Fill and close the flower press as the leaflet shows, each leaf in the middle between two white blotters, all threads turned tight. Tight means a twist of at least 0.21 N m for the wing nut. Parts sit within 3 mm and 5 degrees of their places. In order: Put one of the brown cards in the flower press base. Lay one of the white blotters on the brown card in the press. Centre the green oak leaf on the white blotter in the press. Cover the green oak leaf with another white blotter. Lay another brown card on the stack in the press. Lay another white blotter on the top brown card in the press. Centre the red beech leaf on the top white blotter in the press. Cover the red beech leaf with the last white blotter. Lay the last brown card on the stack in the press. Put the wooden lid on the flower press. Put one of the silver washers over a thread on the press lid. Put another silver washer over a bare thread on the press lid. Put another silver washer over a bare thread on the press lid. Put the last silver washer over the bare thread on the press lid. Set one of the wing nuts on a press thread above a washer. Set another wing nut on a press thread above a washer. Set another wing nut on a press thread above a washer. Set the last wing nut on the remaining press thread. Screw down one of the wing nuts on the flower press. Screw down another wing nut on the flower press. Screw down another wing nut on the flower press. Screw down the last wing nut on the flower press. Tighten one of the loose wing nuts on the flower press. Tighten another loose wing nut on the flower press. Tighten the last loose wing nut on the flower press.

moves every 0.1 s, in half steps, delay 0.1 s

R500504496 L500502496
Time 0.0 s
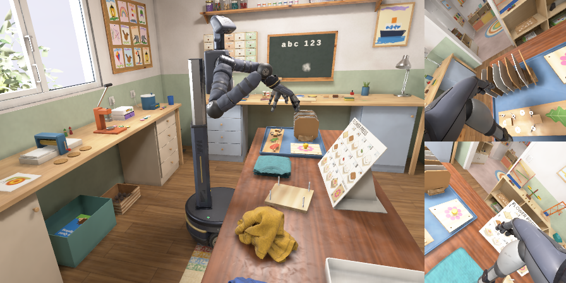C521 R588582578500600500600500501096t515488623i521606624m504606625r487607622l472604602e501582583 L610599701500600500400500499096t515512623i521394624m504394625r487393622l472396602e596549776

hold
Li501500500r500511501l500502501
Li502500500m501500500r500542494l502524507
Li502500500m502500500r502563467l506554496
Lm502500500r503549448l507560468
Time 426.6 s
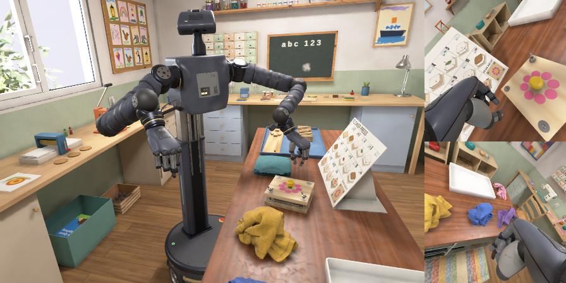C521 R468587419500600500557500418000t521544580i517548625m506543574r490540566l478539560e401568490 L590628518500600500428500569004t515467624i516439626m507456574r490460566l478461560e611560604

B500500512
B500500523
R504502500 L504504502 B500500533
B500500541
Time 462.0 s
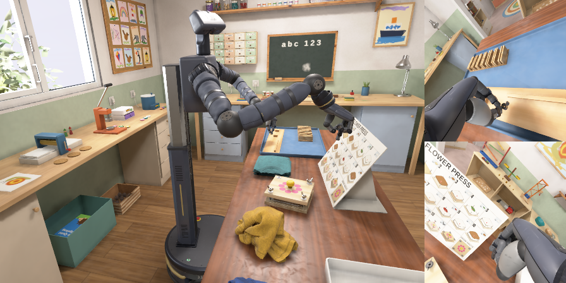C521 R611586478500600499600500491000t521544580i517548625m506543574r490540566l478539560e513569471 L592639668500600500406500467000t515460624i517447625m506455563r490458556l478459551e537558726

hold
hold
hold
L495484493500510496500t502486495i502514494r500499500
L487462489499522492500t502485494i502515493
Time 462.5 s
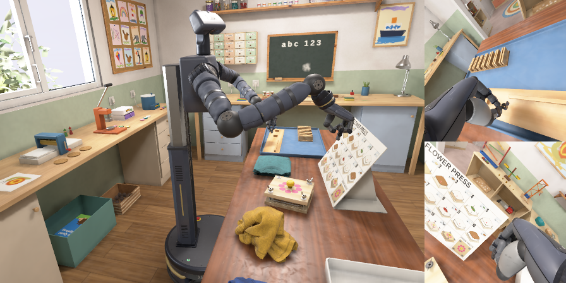C521 R611586478500600499600500491000t521544580i517548625m506543574r490540566l478539560e513569471 L592637668500600500406500467000t515460624i517447625m506455563r490458556l478459551e536557727

L483448486499530490500
L483446484499530492500i503515494
L487454487499526494500
L491468489499520494500
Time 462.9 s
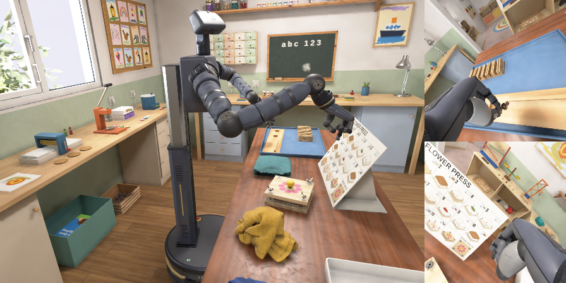C521 R611586478500600499600500491000t521544580i517548625m506543574r490540566l478539560e513569471 L589627665506600498401506485000t515460623i517447625m506455563r490457556l478459551e530552731

L495484493498512496500
hold
hold
Lt503485495i500516493r500500499
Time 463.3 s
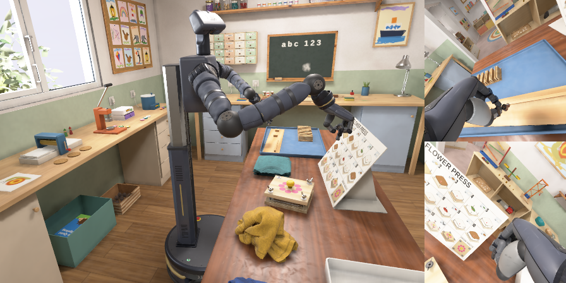C521 R611586478500600499600500491000t521544580i517548625m506543574r490540566l478539560e513569471 L588622664509600497401509495000t515459623i519447625m506455563r490457556l478459551e526549733

hold
B500500496
B500500489
B500500479
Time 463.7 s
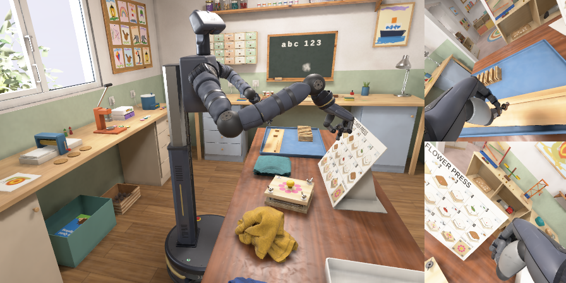C521 R611586477500600499600500491000t521544580i517548625m506543574r490540566l478539560e513569471 L588622664509600497401509495000t515459624i516447625m506455563r490457556l478459551e527549733

R500504496 B500500471
L504502496 B500500463
B500500456
Lt505485494 B500500449
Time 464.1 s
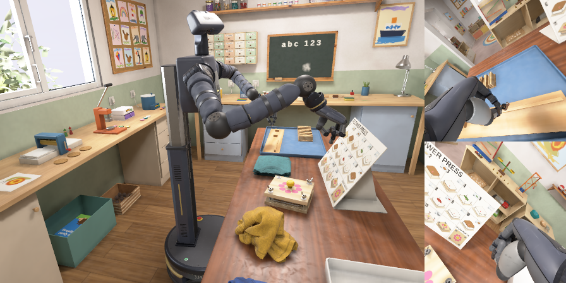C521 R599586467500600499599500483000t521544580i517548625m506543574r490540566l478539560e503569469 L591622655509600496400509503000t515459624i517447625m506455563r490457556l478459551e538549728

R515508495 L515506495 B500500442
B500500436
B500500431
R496502498 B500500427
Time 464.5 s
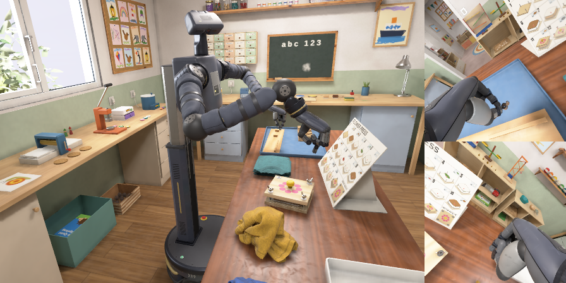C521 R576586448499600499594500467000t521544580i517548625m506543574r490540566l478539560e482569467 L600622634508600495402509520000t516459624i517447625m506455563r490457556l478459551e559550716

B500500422
B501500418
B500500417
B499500416
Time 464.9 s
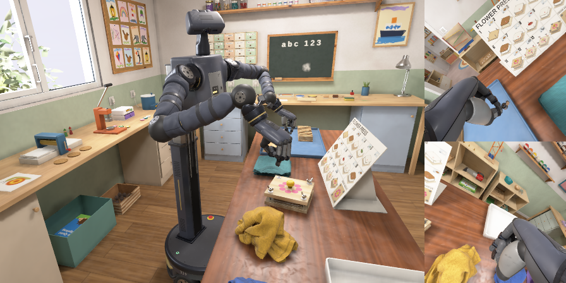C521 R540587429499600500584501446000t521544580i517548625m506543574r490540566l478539560e449568469 L605623605506600493409508541000t516459624i517447625m506455563r490457556l478459551e582549695

L498502502 B499500416
R502504498 B500500416
B500500417
Lt502485494 B500500419
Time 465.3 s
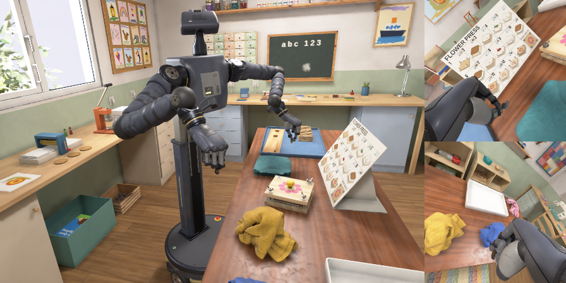C521 R493586420500600500568500427000t521544580i517548625m506543574r490540566l478539560e417568481 L601622574505600492422509562000t516459624i517447625m506455563r490457556l478459551e602549666

B500500422
B500500426
B500500430
R504502500 B500500435
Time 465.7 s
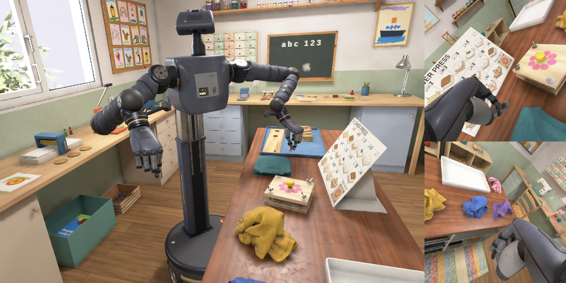C521 R451587421500600500549500413000t521544580i517548625m506543574r490540566l478539560e390568498 L591622546503600491439509579000t516459624i517447625m506455563r490457556l478459551e614549636

B501500442
R506500501 B501500449
B500500455
B500500462
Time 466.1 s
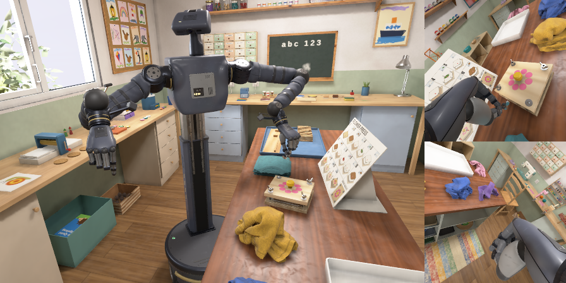C521 R419587428500600500533500406000t521544580i517548625m506543574r490540566l478539560e374568515 L580622526501600491454509588000t516459624i517447625m506455563r490457556l478459551e618549611

L502502502 B500500469
R502502500 B499500477
R504502498 B499500486
R506502499 L504504502 B500500494
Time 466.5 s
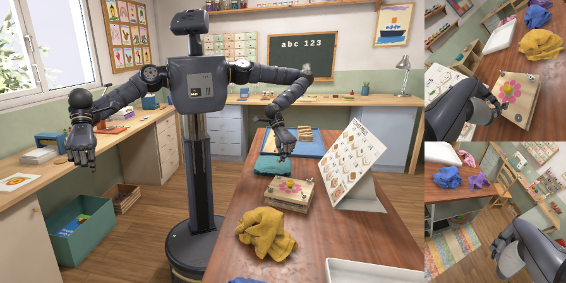C521 R403587435500600500524500403000t521544580i517548625m506543574r490540566l478539560e366568525 L572622517500600491463509592000t516459624i517447625m506455563r490457556l478459551e618549597

hold
hold
hold
hold
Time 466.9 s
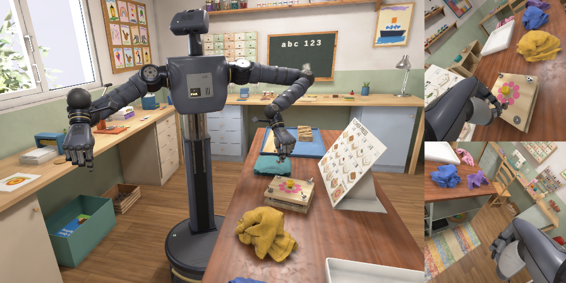C521 R402587435499600500523500403000t521544580i517548625m506543574r490540566l478539560e365569526 L571622516500600491464509593000t516459624i517447625m506455563r490457556l478459551e618549596

L509514511500496500500
L516530518500494500500
L515548515
L506558505
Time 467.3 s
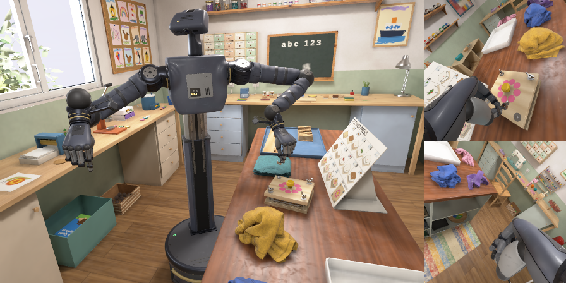C521 R402587435500600500523500403000t521544580i517548625m506543574r490540566l478539560e365569526 L573625518500600491462509592000t516459624i517447625m506455563r490457556l478459551e618549598

L502554500
L500540500
L500522500
hold
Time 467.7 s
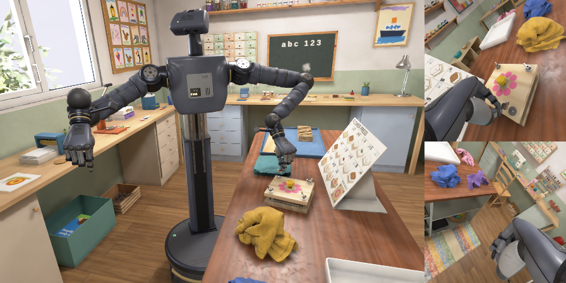C521 R402587435499600500523500403000t521544580i517548625m506543574r490540566l478539560e365569526 L574635519500600491461509592000t516459624i517447625m506455563r490457556l478459551e617553595

hold
hold
hold
hold
L498510504494498497500
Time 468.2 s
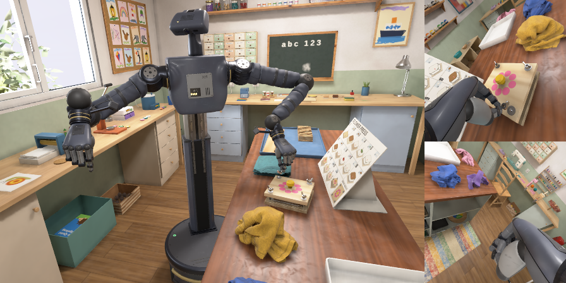C521 R402587435499600500523500403000t521544580i517548625m506543574r490540566l478539560e365569526 L574636519500600491461509592000t516459624i517447625m506455563r490457556l478459551e617554595

L493516507488498497500
L491518507490500499500
L496518504
L500518500
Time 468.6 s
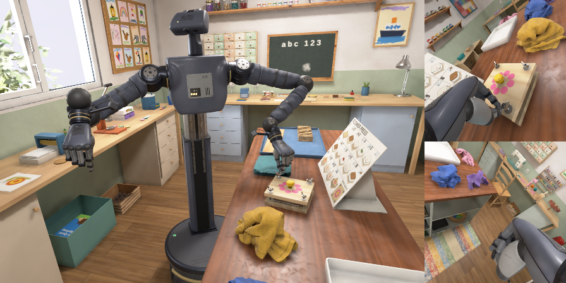C521 R402587435499600500523500403000t521544580i517548625m506543574r490540566l478539560e365569526 L572638519502599485461515591000t516459624i517447625m506455563r490457556l478459551e616556595

L502516500
L502510500
hold
L500504500
hold
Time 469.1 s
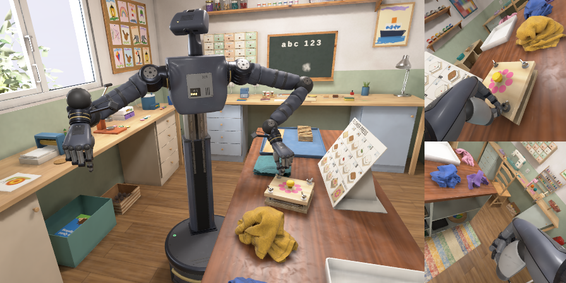C521 R402587435499600500523500403000t521544580i517548625m506543574r490540566l478539560e365569526 L572640519502599485461515591000t515459624i517447625m506455563r490457556l478459551e616557595

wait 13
Lt502490496i502512495
Lt501497499i501504499
L502504500t500501500i500499500
Lt500502500i500498500
Lt500503500i499497500
Lt500505500i499495500m500500501r500500501
Lm500501505r500501502l500501501
Lt500504501m500501504r500502506l501502505
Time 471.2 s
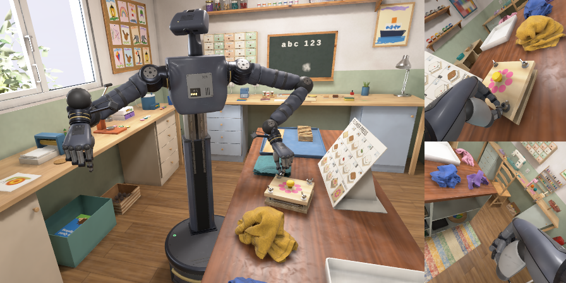C521 R402587435499600500523500403000t521544580i517548625m506543574r490540566l478539560e365569526 L572641520501599485461514591000t515463624i516443626m506455563r490457556l478459551e616557595

Lm500501507r500501504l500501504
Ll501501506
Lm500500505r500502503
Lr500502504l501501504
